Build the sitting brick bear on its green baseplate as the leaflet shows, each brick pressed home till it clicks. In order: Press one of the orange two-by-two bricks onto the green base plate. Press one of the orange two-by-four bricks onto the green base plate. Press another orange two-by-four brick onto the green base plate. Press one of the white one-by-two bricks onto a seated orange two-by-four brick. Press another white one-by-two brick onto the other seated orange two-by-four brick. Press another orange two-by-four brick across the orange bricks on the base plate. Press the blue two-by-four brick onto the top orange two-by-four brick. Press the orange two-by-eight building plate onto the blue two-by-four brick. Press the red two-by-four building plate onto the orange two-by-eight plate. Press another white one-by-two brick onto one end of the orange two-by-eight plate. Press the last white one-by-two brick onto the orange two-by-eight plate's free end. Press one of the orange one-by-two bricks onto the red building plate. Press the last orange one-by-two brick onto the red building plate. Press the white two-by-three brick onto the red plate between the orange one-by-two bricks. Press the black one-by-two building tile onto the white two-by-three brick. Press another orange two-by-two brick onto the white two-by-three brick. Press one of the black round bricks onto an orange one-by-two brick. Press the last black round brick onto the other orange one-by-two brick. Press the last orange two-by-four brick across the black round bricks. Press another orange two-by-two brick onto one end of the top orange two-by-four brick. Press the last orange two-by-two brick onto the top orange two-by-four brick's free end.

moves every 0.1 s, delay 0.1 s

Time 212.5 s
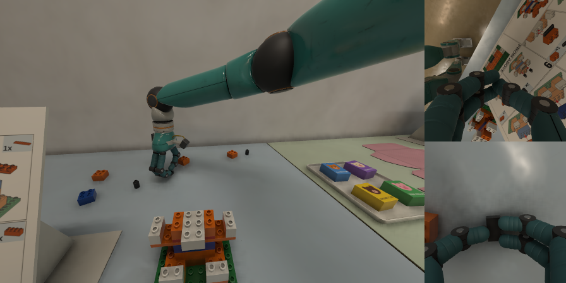C523 R464567350498600495466495406010t500485630i512511631m488511631e530491321 L432516253500600500442500581000t500505644i512497646m488497646e401423195 E462523

R502476498500499500500
R504467491500497500500e515480510
R509463482500495500500
R514467470499494499500
R519475460499493499500
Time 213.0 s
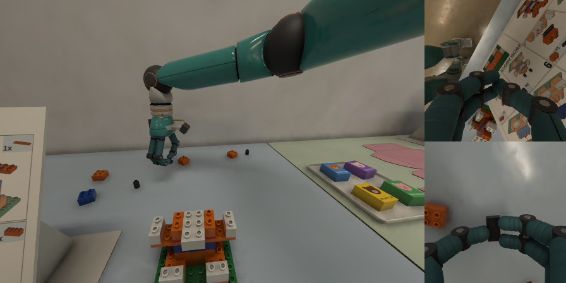C523 R467551345498600496471495404010t500485630i512511631m488511631e540481326 L432516253500600500442500581000t500505644i512497646m488497646e401423195 E462523

R521484454500491500500
R522489452500490500500
R522490451499490499500e520493503
R522490451499490499500e516492502
R522491451499490500500e513494502
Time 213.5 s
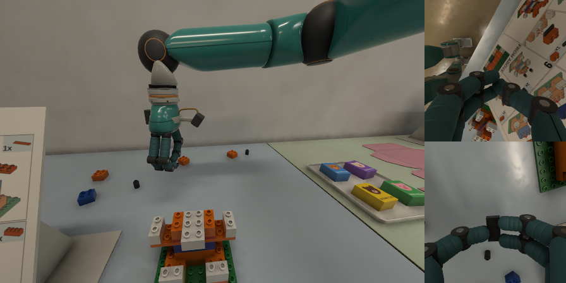C523 R477543322499600497486496401010t500485630i512511631m488511631e551478329 L432516253500600500442500581000t500505644i512497646m488497646e401423195 E462523

R522492451499491499500
R522491452499491499500
R521490453499491500500
R520493456499493500500
R518497461499495499500
